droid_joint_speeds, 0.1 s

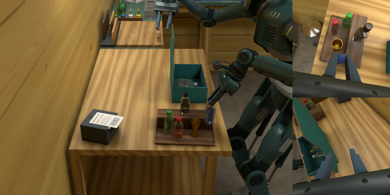R joints 51 43 -18 95 -95 96 -31, 527 -238 256, 29 60 -74, 90 -44 0, 40. L joints 67 80 -70 135 -121 69 50, 421 286 154, 54 -6 -84, -16 -99 -3, 19. Torso joints 426. Base. Camera 798 1414 874, -10 -85 -52, -99 12 -1

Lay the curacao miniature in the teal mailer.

[0.01, 0.00, 0.00, -0.01, 0.00, 0.00, 0.00, 0.64, 0.70, -0.12, -0.27, -0.02, 0.41, 0.33, -0.70, 0.87, -0.003, 0.000, 0.000, 0.00]
